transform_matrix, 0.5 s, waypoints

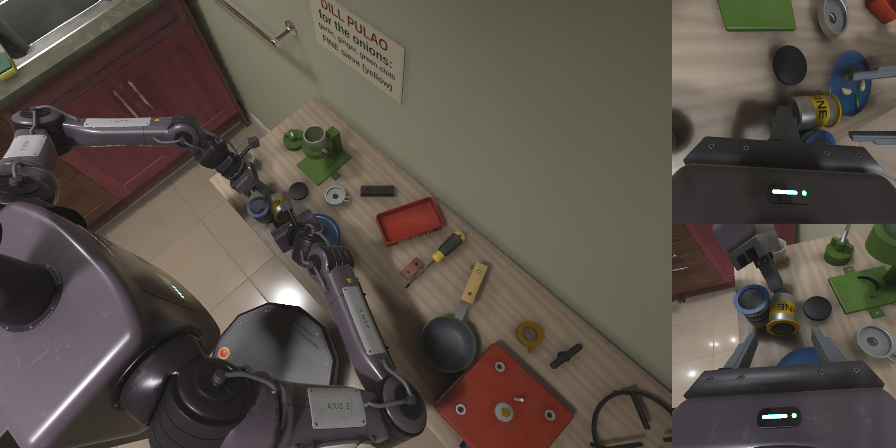R 403 54 61, 24 72 -65, 95 -32 0, 78. L 437 156 25, 18 -52 -83, -44 -80 41, 0. Base. Camera 237 -373 952, 24 32 -92, 62 -78 -11
right matrix: 0.206 0.948 0.244 0.403 0.613 -0.320 0.723 0.054 0.763 0.001 -0.647 0.061; gripper: 0.078
left matrix: 0.878 -0.444 0.179 0.437 -0.298 -0.799 -0.522 0.156 0.375 0.405 -0.834 0.025; gripper: 0.000
base: 0.000 0.000 0.000

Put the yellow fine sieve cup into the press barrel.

right matrix: 0.227 0.934 0.274 0.409 0.603 -0.356 0.714 0.076 0.765 0.003 -0.644 0.034
left matrix: 0.845 -0.427 0.321 0.450 -0.209 -0.817 -0.538 0.202 0.492 0.387 -0.780 0.063; gripper: 0.040
